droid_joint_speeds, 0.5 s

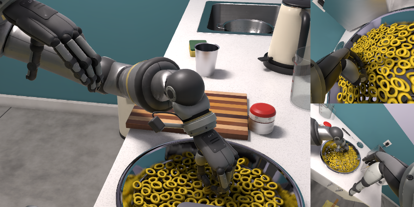R joints 138 47 -80 124 -93 96 -104, 525 -115 288, 0 0 -100, 100 0 0, 81, tips 13 -10 103, 18 89 104, 3 90 105, -11 90 102, -24 88 86. L joints 81 14 -51 74 50 -72 4, 745 -9 17, 0 0 -100, -76 65 0, 0, tips 15 -28 91, 16 -46 92, 6 -36 58, -8 -35 51, -18 -33 46. Torso joints 191. Camera 747 -549 510, -18 85 -50, 98 20 -1

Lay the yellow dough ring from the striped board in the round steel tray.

[0.00, 0.00, 0.00, 0.00, 0.00, 0.00, 0.00, 0.00, 0.000, 0.000, 0.000, 0.000, 0.000, 0.000, 0.000, 0.000, 0.000, 0.000, 0.000, 0.000, 0.000, 0.000, 0.000, -0.01, 0.00, 0.00, 0.00, 0.00, 0.01, 0.00, 1.00, 0.000, 0.000, 0.000, 0.000, 0.000, 0.000, 0.000, 0.000, 0.000, 0.000, 0.000, 0.000, 0.000, 0.000, 0.000, 0.000]
